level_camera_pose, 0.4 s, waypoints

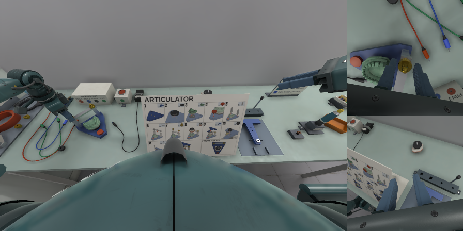R 353 224 303, -46 71 53, 76 0 65, 30. L -498 441 336, -1 100 -1, -75 0 66, 32. Base. Head 0 52. Camera 541, 0 79 61, 100 0 0
R588556326454571553576500565030 L375610334499600499425500566032 B500500500 E500500

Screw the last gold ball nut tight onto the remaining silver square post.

L375610334499600500424500565015
